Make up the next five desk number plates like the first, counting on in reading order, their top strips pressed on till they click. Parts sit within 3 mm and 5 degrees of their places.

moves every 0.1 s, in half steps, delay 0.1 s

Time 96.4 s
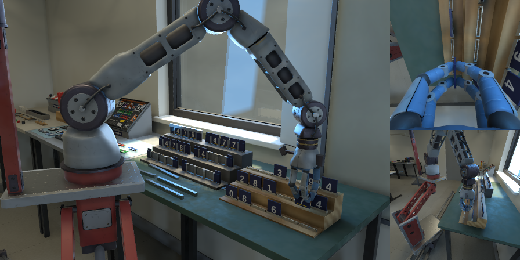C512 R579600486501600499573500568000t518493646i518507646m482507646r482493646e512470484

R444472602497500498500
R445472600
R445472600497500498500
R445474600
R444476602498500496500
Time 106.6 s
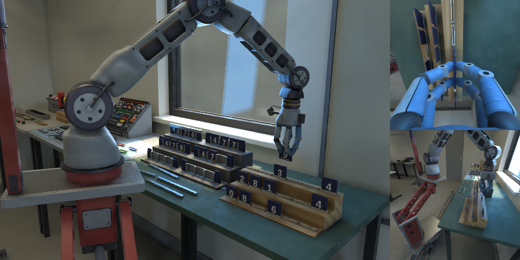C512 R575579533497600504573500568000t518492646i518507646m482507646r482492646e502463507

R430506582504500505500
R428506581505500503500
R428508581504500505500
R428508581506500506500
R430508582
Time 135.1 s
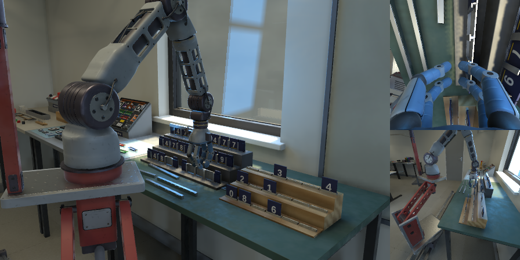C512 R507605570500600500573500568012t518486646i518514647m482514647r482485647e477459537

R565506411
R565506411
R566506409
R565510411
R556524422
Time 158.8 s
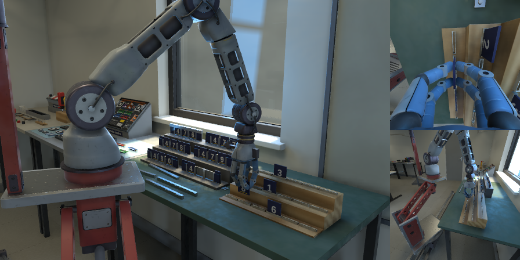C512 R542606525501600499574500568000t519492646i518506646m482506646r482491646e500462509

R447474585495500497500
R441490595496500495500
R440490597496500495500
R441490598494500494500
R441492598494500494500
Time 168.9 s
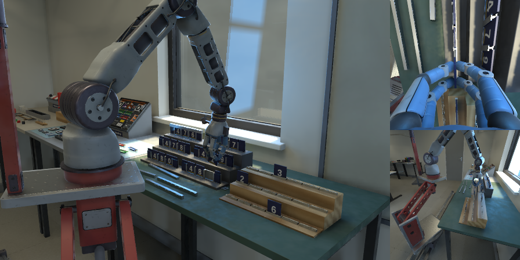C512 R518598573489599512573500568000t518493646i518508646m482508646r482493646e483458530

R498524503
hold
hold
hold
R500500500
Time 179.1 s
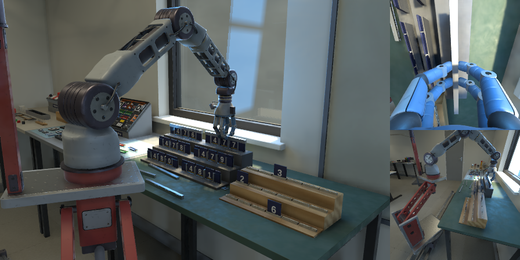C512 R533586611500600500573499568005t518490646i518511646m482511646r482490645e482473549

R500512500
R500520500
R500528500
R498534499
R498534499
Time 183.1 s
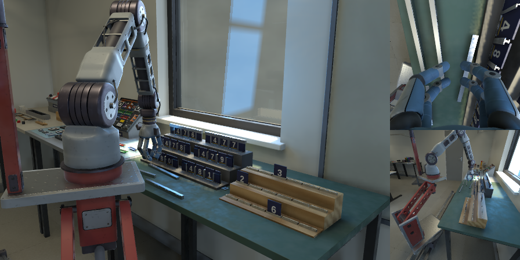C512 R448610610501600500567500574019t519483647i518518647m482518647r482482646e441466562

R434536500499498502500
R461532500
R484520500
hold
hold
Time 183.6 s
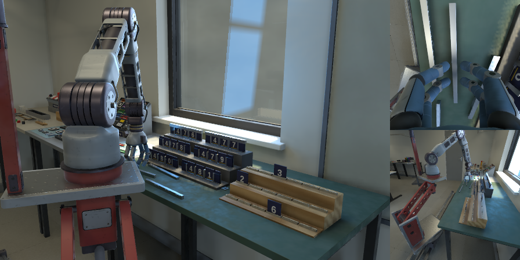C512 R436617610500600499566500575019t519483647i518518647m482518646r482482646e432471567

hold
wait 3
R497514501
R496528500
R496536500
R500530500
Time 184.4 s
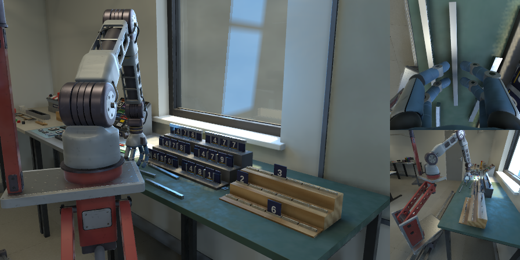C512 R436620610500600499566501575019t519483647i518518647m482518646r482482646e432473568

R500520500
R500508500
hold
hold
Rt500504500i500497500m500497500r500503500
R500500500t500505500i500496500m500496500r500505500
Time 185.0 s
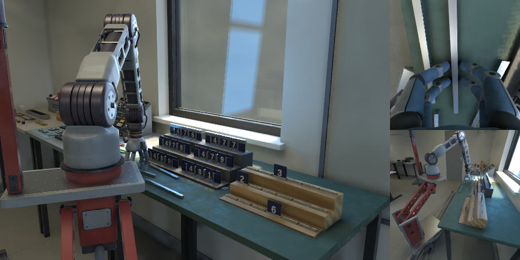C512 R436624611500600500566500575019t519483647i518517646m482517646r482483646e432476570

Rt500505500i500496500m500496500
R501502498t500505500i500495500m500495500r500505500
Rt500505500i500496500m500495500r500505500
Rt500501500i500500501m500500501r500505500
R500500500t500505497i500493497m500493497r500507497
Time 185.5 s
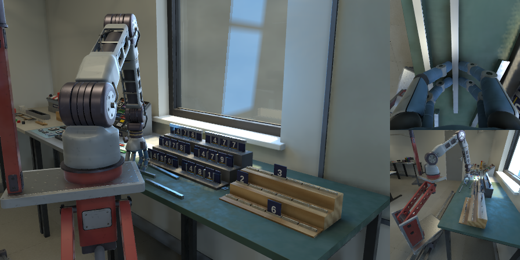C512 R435624610500600500566500575009t519489647i518513647m482513647r482488647e432476570

R500494500t500514493i500480490m500481490r500519490
R503472502t500521489i500470483m500470483r500528483
R509450508t500522488i500469482m500469482r500530482
R532438528502502501500r500529483
R553438548502504501500
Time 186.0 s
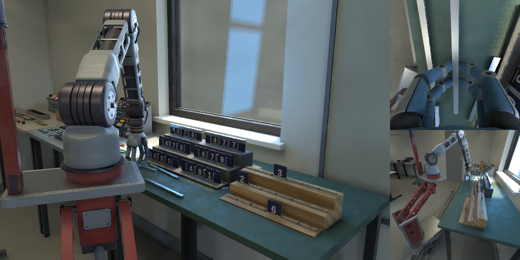C512 R437617611500600500566501575005t519491646i518512646m482511646r482490646e432472568

R571442561502506501500t500520489
R573446565502506501500
R577448567503506502500
R575448566503506502500
R576450564503506502500
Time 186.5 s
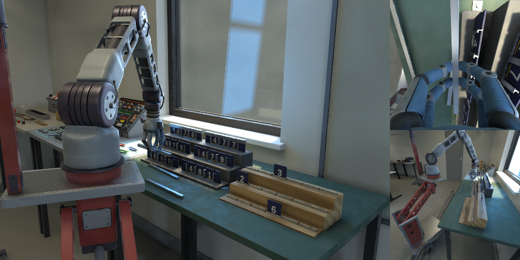C512 R455603627498600502569500572005t519491646i518512646m482511646r482490646e442469564

R576450564502506501500
R574454563502506501500
R567462559502504501500
R552482545502504501500
R535502530
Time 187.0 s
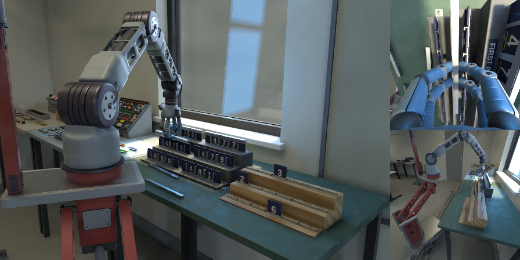C512 R474591643497600503573500568005t519491646i518512646m482511646r482490646e452476566

R516508516
hold
hold
R500500500
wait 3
R500504500
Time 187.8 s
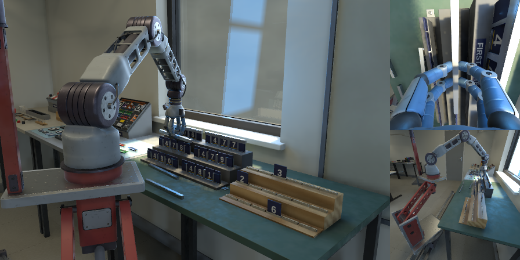C512 R477592645497600504573500568005t519491646i518512646m482511646r482490646e454478567

R500508500500498500500
R500510500
R500510500
R500510500
R499508502
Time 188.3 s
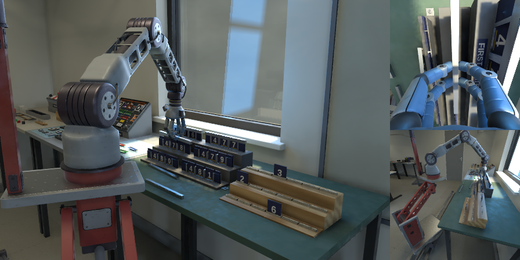C512 R477595645497600504573500569005t519491646i518512646m482511646r482490646e454480568

R494506506
R490504508
R491506507498500499500
R498510503496500495500
R500514500496500495500
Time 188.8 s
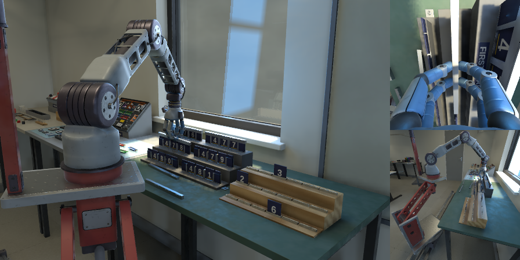C512 R475596646497600503573500569005t519491646i518512646m482511646r482490646e453481569

R501514498496500495500
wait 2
R501502498
hold
R500504500
R500510500
R500520500
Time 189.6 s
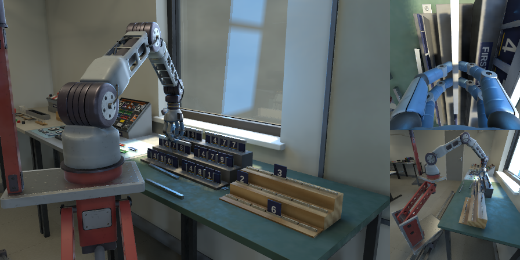C512 R475598646500600501573500569005t519491646i518512646m482511646r482490646e452483571

R501526498
R501532498
R501534498
R501532498
R501532498
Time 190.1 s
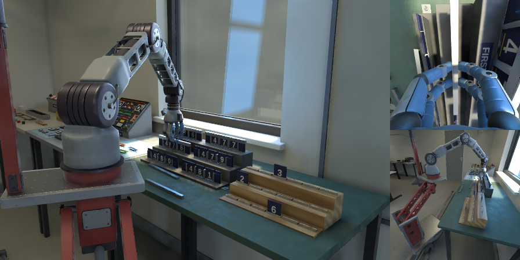C512 R475599646500600501573499569005t519490646i518511645m482510645r482490645e453484571

hold
hold
R501518498
R501506498
R501500498
R501498498
R501498498
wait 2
R501500498t500511495i500484493m500484493r500516493
R501502498t500499500i500499500m500499500r500501500
Ri500501500m500501500r500499500
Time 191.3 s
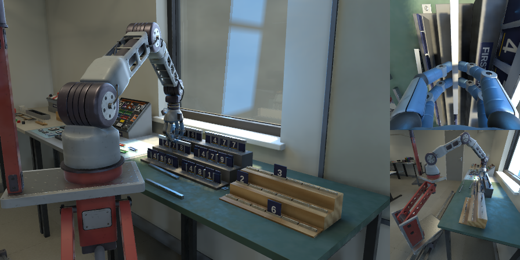C512 R475599646500600501573500569007t519489646i518512646m482512646r482489646e452483571

hold
R501498498t500500499i500500499m500500499r500500499
R501492498t500499500i500500499m500500499r500499500
R499476497t500496500i500503500m500503500r500497500
R499464490i500503500m500503500
R497464459t500498500
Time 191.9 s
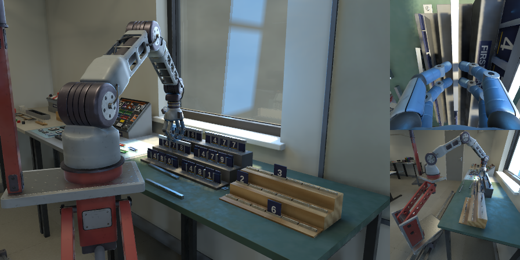C512 R476596646500600500573500569013t519486646i518515646m482515646r482486646e452482570

R497478424t500498500r500498500
R494500401i500501501m500501501
R493520395t500498501m500501501r500498501
R492530393498502499500
R495532392m500501500
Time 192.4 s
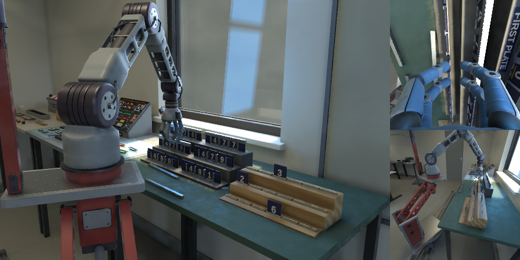C512 R474595625500600501573499569019t519483646i518518646m482517646r482483646e452468560

R494532394
R494532394
R494532394499502502500
R495532395
R494532394
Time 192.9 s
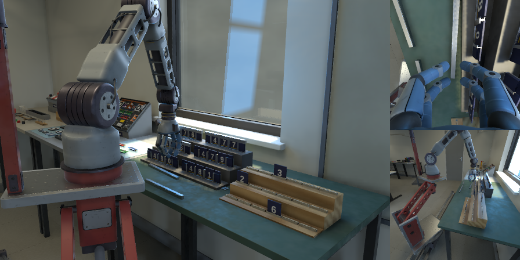C512 R472603598500600500574500567019t519482647i518518647m482518646r482483647e454460553

R494532394
R494534394
R493532395498502499500
R493532398
R494530408
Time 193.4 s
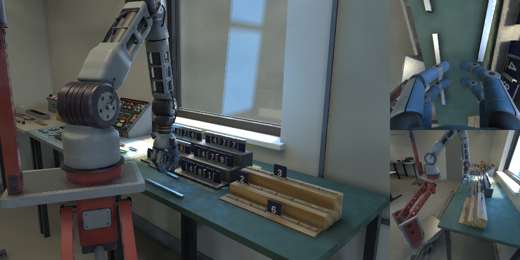C512 R470612568500600500575500567019t519482647i518518647m482518646r482483647e459457548

R496530432
R497528459
R500518481
hold
hold
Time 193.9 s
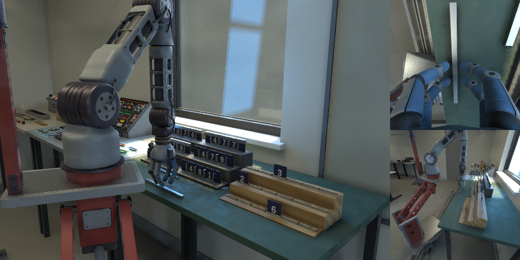C512 R469617558500600500574500567019t519482647i518518647m482518646r482483647e464461549

hold
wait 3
R496516502
R495530504
R495536504
R497530501
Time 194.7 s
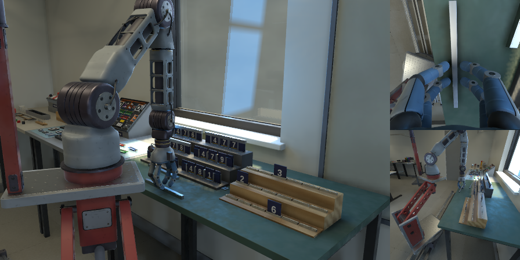C512 R469621558500600500575500567019t519482647i518518647m482518646r482483647e465463551

R500520500
hold
hold
Ri500501500r500499500
Rt500502500i500499500m500499500r500502500
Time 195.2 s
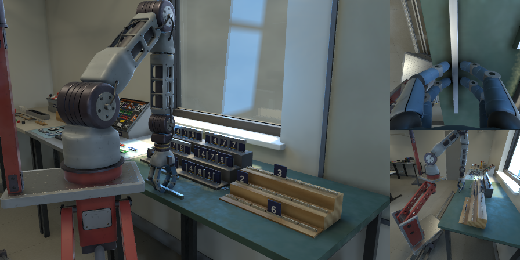C512 R469624558500600500575500567019t519482647i518517646m482518646r482483647e466467554

R500502500t500505500i500496500m500496500r500505500
hold
Rt500505500i500496500m500496500r500505500
Rt500505500i500496500m500496500r500505500
Rt500505500i500496500m500496500r500505500
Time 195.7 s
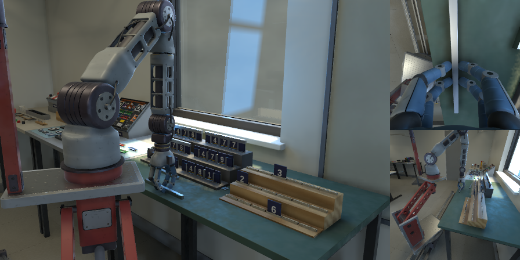C512 R469624558500600500575500567010t519487647i518514646m482514646r482488647e466467554

Rt500501499i500499499m500499499r500502499
R501502503t500509496i500487494m500487494r500513494
R501496503t500517491i500475487m500475487r500524487
R503472502t500522488i500469482m500469482r500531481
R510450506i500470483m500470483r500530482
R532442524
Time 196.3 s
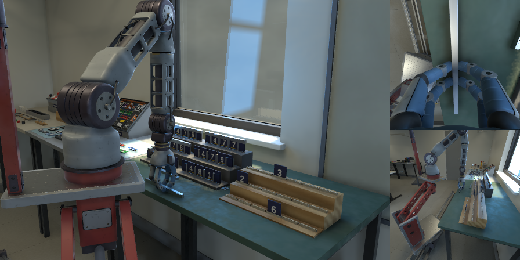C512 R469622559500600500575500567005t519490646i518511646m482511645r482490646e465465553

R557446546500500500500m500471484
R576450557
R580454562502500501500
R581458563502500504500
R581458563503498502500
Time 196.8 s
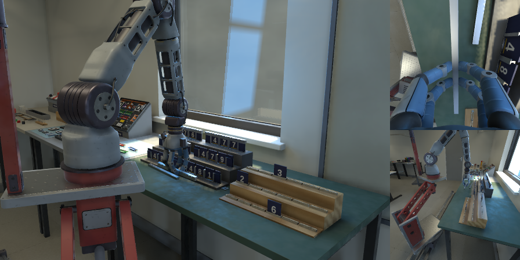C512 R483609569500600500575500567005t519490646i518511646m482511645r482490646e466457543

R581458563503498502500
R581458563
R581458563502500501500
R581458560502498501500
R577462558503498502500
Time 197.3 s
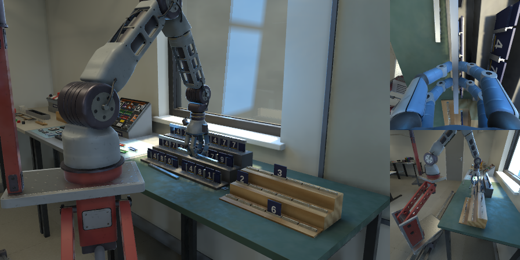C512 R504598585498600502574500567005t519490646i518511646m482511645r482490646e472458540

R572468555
R556486543
R536504529
R515508514
R504504505
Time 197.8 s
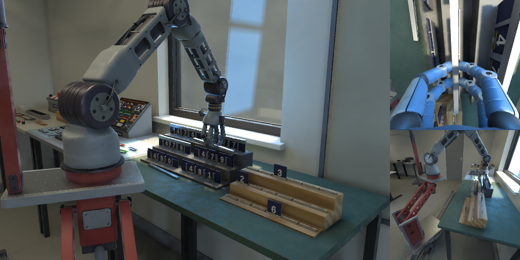C512 R520592597496600504573500568005t519490646i518511646m482511645r482490646e478464543

hold
hold
hold
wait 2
R501506498
R501512498
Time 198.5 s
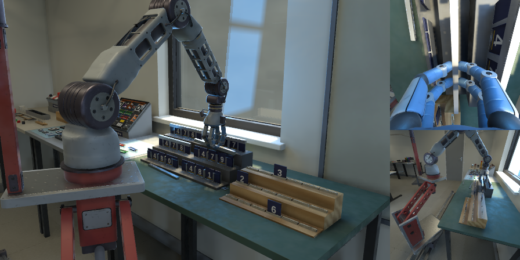C512 R521593597497600504573500568005t519490646i518511646m482511645r482490646e478465543

R501514498
R499510502
R495506504
R490504508
R493506508498500499500
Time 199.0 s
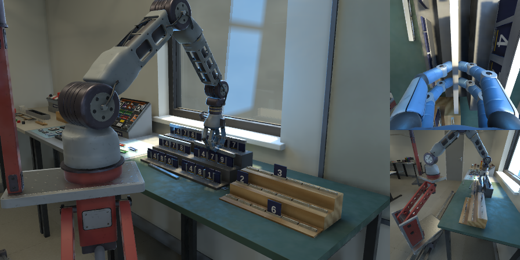C512 R520595598497600504573500568005t519490646i518511646m482511645r482490646e479466544

R497512505496500495500
R500514500496500495500
R501514498496500495500
hold
hold
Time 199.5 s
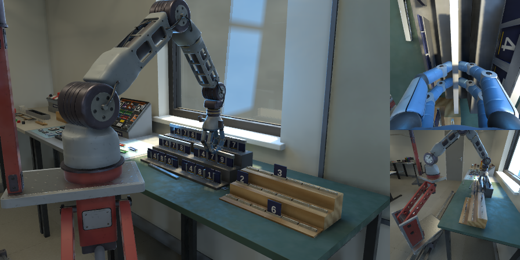C512 R520598598500600501573500568005t519490646i518512646m482511645r482490646e478468547

hold
R501510498
R501518498
R501524498
R501530498
R501530498
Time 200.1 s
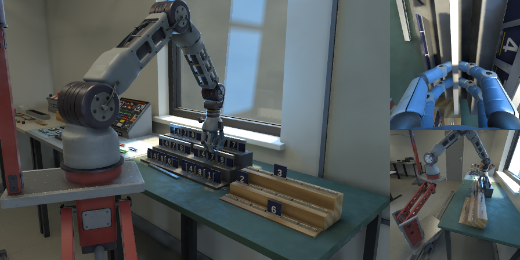C512 R520599598500600501573499568005t519490646i518511645m482511645r482490645e478468547

R501532498
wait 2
R501518498
R501504498
R501500498
R501498498
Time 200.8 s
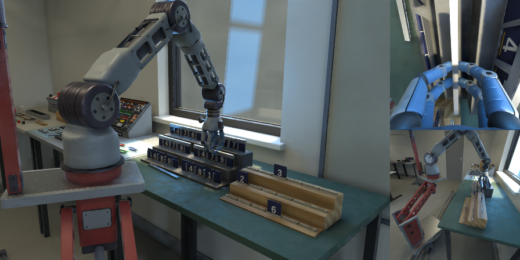C512 R520599598500600501573500568005t519490645i518511645m482511645r482490645e478468547

R501498498
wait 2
R501500498t500511495i500484493m500484493r500516493
R501502498t500499500i500499500m500499500r500501500
Ri500501500m500501500r500499500
hold
R501500498t500500499
R501492498t500499500i500501500m500501500r500500499
R498476499t500497500i500503500m500503500r500497500
R488462500
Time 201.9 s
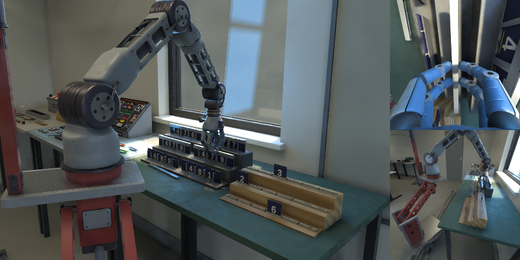C512 R520598598500600500573500568011t519487646i518514646m482514646r482488645e478468546

R457464505500498500500
R423478508t500498500r500498500
R402500509i500501500r500498500
R395516507500498500500t500498501m500501501r500498501
R393526508i500501501r500498501
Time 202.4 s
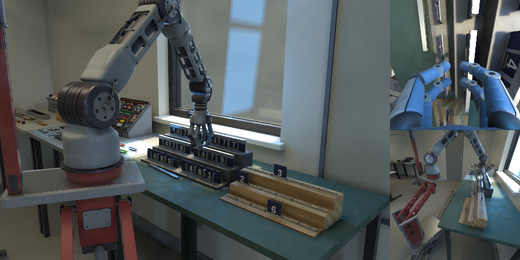C512 R501593600500600501572499569017t519484646i518517646m482516646r482484646e467460546

R392528510500498500500m500501501
R394528509499498502500
R394528509499498502500
R394528509
R394528509500498500500
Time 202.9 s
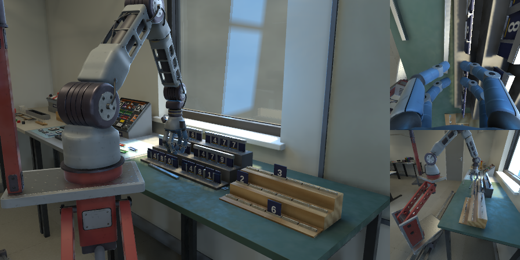C512 R477600602500600500571500570019t519483647i518518647m482518647r482483647e457460551

R394528509
R394528509500498500500
R393530508
R394528509499498502500
R393528511501496503500
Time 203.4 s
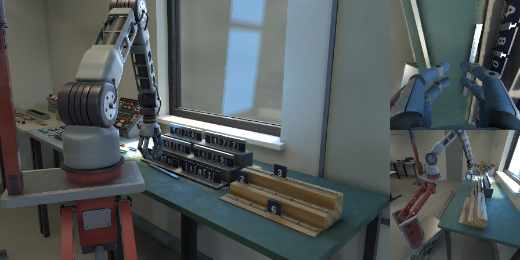C512 R449607605501600500571500571019t519483647i518518647m482518647r482483647e442462558

R396528510
R400528508
R409528508500498500500
R431528506
R459526503
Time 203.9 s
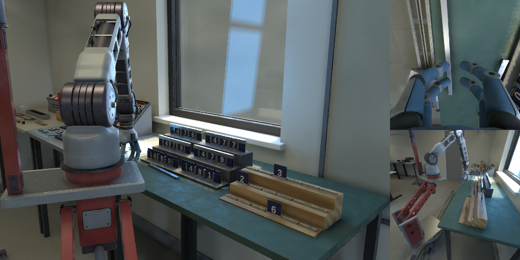C512 R423615607500600500569500573019t519483647i518518647m482518647r482483647e423468565

R483516501
hold
hold
R500500500
hold
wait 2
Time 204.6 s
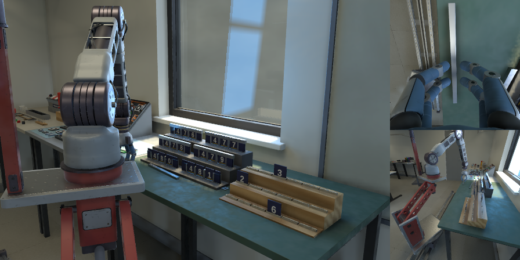C512 R421617608500600500569500573019t519483647i518518647m482518647r482483647e422470566

R496514500
R493528500
R493536500
R497530501
R499520502
R500508500
